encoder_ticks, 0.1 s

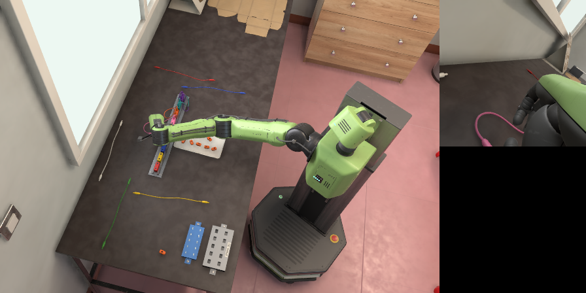R joints 29 62 63 -109 90, 338 -737 47, -12 -21 -97, -63 -74 24, 10, tips 18 29 106, 18 65 108, 6 43 75, -10 40 66. Torso joints 498. Base. Camera 1057 125 1669, -44 -30 -84, -65 75 7
2376,2759,2765,807,3074,10,18,29,106,18,65,108,6,43,75,-10,40,66,498,0,0,2048

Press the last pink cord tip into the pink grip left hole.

2422,2746,2708,811,3153,10,17,29,106,18,65,108,6,43,74,-10,41,65,498,0,0,2048
